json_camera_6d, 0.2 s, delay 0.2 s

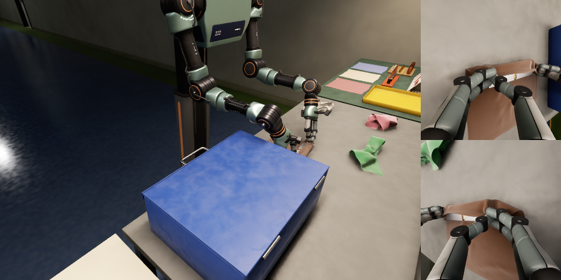R 338 66 1006, 55 63 54, -53 77 -37, 0, tips 0 -3 145, 12 0 146, -12 5 147. L 449 -6 1115, -5 100 -3, -65 -6 -76, 0, tips 0 4 146, 12 1 146, -12 -5 147. Base. Camera 1458, 0 -84 -54
{"right": {"position": [0.338, 0.066, 1.006], "rotation": [0.650, 0.086, -0.755, -0.526, 0.768, -0.365], "gripper": 0.000, "thumb": [0.000, -0.003, 0.145], "index": [0.012, 0.000, 0.146], "middle": [-0.012, 0.005, 0.147]}, "left": {"position": [0.449, -0.006, 1.115], "rotation": [0.759, 0.021, -0.651, -0.649, -0.060, -0.758], "gripper": 0.000, "thumb": [0.000, 0.004, 0.146], "index": [0.012, 0.001, 0.146], "middle": [-0.012, -0.005, 0.147]}, "base": [0.000, 0.000, 0.000]}

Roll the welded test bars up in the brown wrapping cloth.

{"right": {"position": [0.336, 0.067, 1.008], "rotation": [0.650, 0.086, -0.755, -0.526, 0.768, -0.365], "gripper": 0.000, "thumb": [0.000, 0.020, 0.132], "index": [0.012, -0.017, 0.136], "middle": [-0.012, -0.015, 0.137]}, "left": {"position": [0.448, -0.004, 1.117], "rotation": [0.759, 0.021, -0.651, -0.649, -0.060, -0.758], "gripper": 0.000, "thumb": [0.000, -0.019, 0.132], "index": [0.012, 0.016, 0.137], "middle": [-0.012, 0.017, 0.136]}, "base": [0.000, 0.000, 0.000]}
